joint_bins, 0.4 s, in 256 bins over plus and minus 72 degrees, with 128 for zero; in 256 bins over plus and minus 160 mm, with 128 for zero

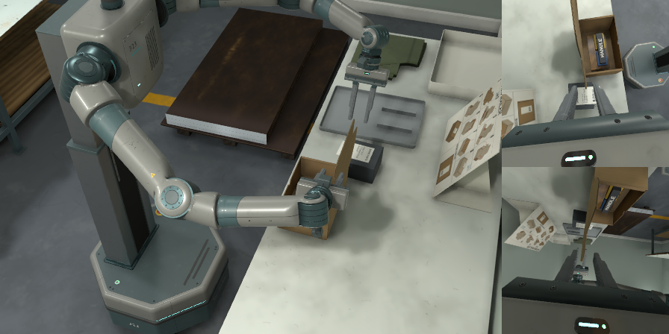R joints 63 29 -45 53 116 -84 103, 760 -149 1111, -3 90 -43, -100 -2 3, 40. L joints 87 31 -93 61 109 -75 -63, 762 189 1051, -2 -37 -93, -100 0 2, 39. Torso joints 836. Base. Camera 981 -1274 2290, -27 65 -71, 94 34 -4

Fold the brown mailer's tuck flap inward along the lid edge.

128 128 128 127 128 128 127 79 128 128 128 127 128 128 128 78 128 128 128 128
